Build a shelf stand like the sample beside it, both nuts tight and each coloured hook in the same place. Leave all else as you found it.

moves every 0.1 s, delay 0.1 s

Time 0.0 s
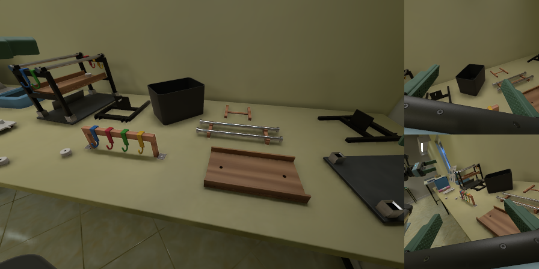C536 R555530280424507564565509576110e616588203 L431502320552507585578536450110e355519215 E523536

hold
R500499500 L500499500
R500495499e501493498 L500495499e499496500
R500490499e501487495 L499490499e498490500
R499486499e500482494 L499486499e497485500
R499483500e500480494 L500483499e497482501
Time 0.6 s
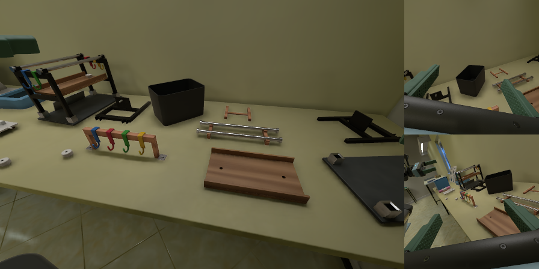C536 R555529280424507564565509576110e617587203 L431501320552507585578536450110e355519216 E523536

R500480500e500477495 L500480500e496481503
R500476500e500474497 L499476500501500500500e496480504
R500474500e500473497 L500474500e495479505
R500476500501500500500e500475496 L500477500e496480505
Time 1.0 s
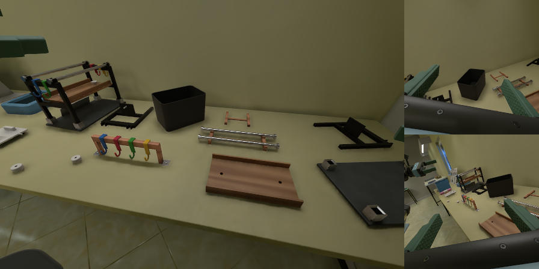C536 R556529283424507564565509576110e618586204 L432501323552506585578536450110e355520220 E523536

R500480500e499478496 L500480500e496482505
R500481500e499479497 L500480500e496483505
R500480500e499478498 L500479500e496483505
R500481500e499479498 L500481500e496483505
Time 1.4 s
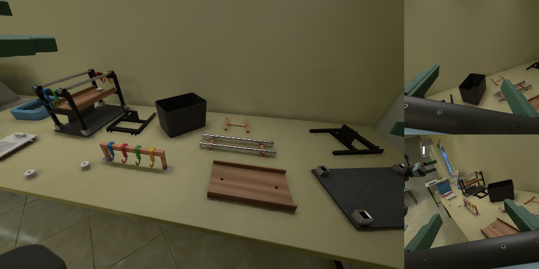C536 R558529286424507564565508576110e619585206 L433501326552506585578537450110e354522225 E523536

R500480500e499478498 L500480500e497483504
R500481500e499479498 L500481500e497484504
R501482500e499480498 L500482500e497485504
R501480500e500479499 L500480500e497484505
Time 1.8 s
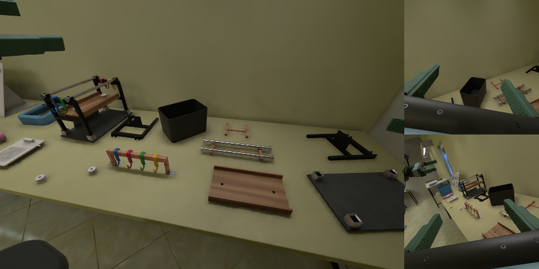C536 R559530288424507564565508576110e620584207 L435502328552506585578537450110e354523230 E523536

R500480500e500478499 L500479500e498484505
R499481500e500479499 L500481500e498484504
R500482500e499480499 L500482500e498485504
R501481500e499480499 L500481500e498485504
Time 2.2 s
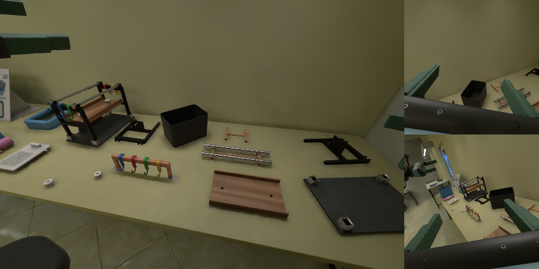C536 R559529290424507564565508576110e621584209 L435501330552506585578537450110e354525234 E523536

R500481500e499480499 L500481500e498485504
R500481500e499480498 L500482500e498485504
R500480500e500478498 L500481500e498484504
R500480500e500478499 L500480500e498483504
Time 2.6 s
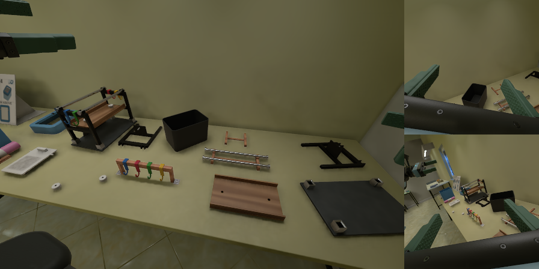C536 R561529292424507564565508576110e621584210 L436502332552506585578537450110e354527238 E523536

R500482500e499479498 L500481500e498484504
R500480500e499478498 L500480500e498484504
R500479500e499478498 L500480500e498483504
R500480500e499478497 L500480499e498484504
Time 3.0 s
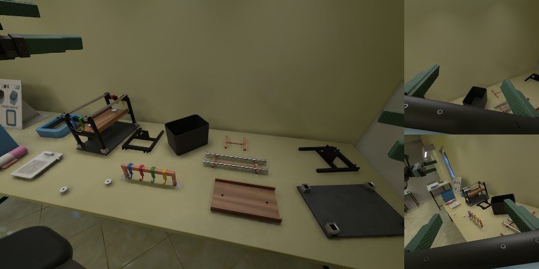C536 R562530295424507564565508576110e622583212 L437502335552506585578537450110e354528242 E523536

R500482500e498479496 L500481500e497484504
R500481500e498478496 L499481500e497483504
R500481500e498477496 L500481500e497483505
R500484500e497478494 L500483501e497483505
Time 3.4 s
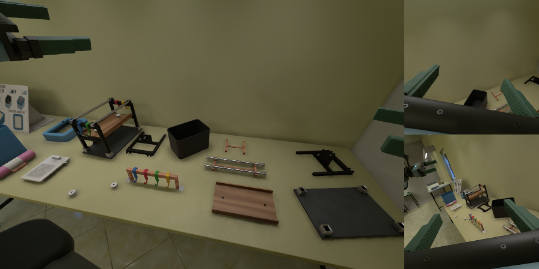C536 R563531298424507564565508576110e623584214 L439503338552506585578537450110e354531248 E523536

R500488501e496480492 L500488502e497483503
R500492501e496485493 L501493502499500500500e497486502
R501498501499500500500e498492496 Le499493502
R501501501e500498499 L501500501
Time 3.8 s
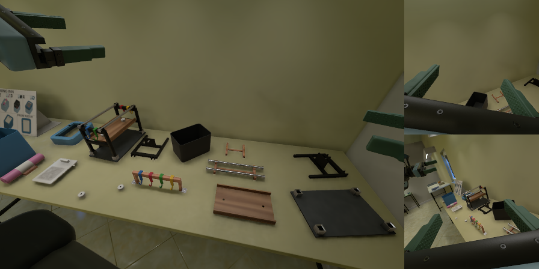C536 R565535303424507564565508576110e624585216 L441507344552507585578536450110e355534254 E523535

hold
R500498500
hold
hold
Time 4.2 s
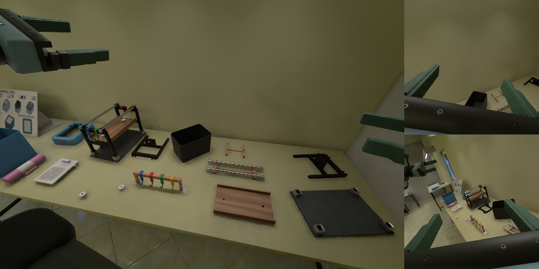C536 R566536304424507564565509576110e624586216 L442508344552507585578536449110e356534255 E523536

B502501501
B509503504
L500500501 B520507509
R500500503 B531511514
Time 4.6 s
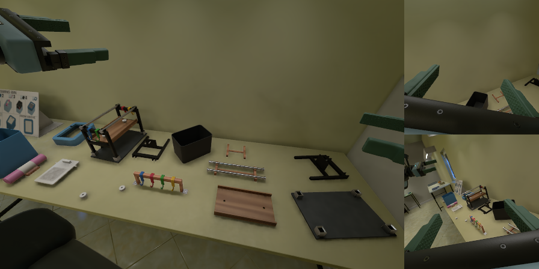C535 R566536304424507564565508576110e624586215 L442508344552507585578536450110e356534256 E523535

B541515518
B549518522
B554520525
B557521526
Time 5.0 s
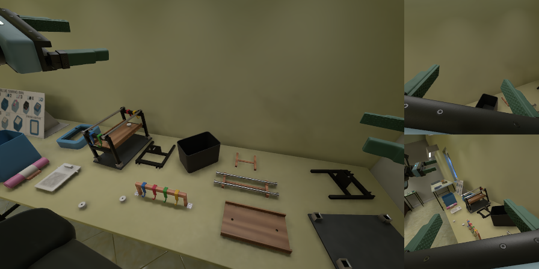C536 R566536304424507564565509576110e624585216 L442508344552507585578536450110e356534255 E523535

B560522527
B560522527
B558522526
B552520524
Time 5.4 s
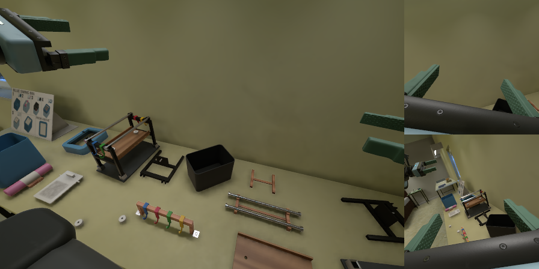C536 R566536304424507564565509576110e623585211 L442508344552507585578536450110e356534253 E523536

B546517521
B538514517
B529510513
B518506509
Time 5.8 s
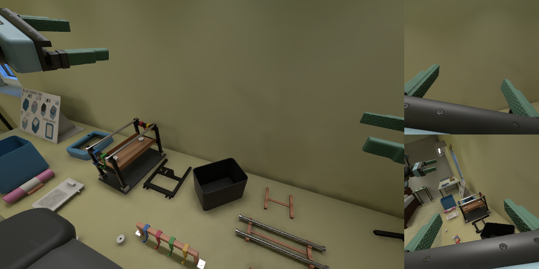C536 R566536304424507564564509576110e624585213 L442508344552507585578536449110e356534253 E523536

B508503504
hold
hold
hold
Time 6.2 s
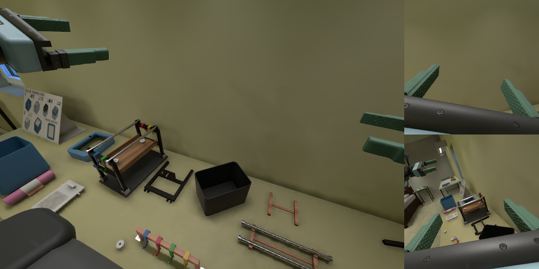C536 R566536304424507564564509576110e624585216 L442508344552507585578536450110e356534255 E523536

hold
hold
hold
hold
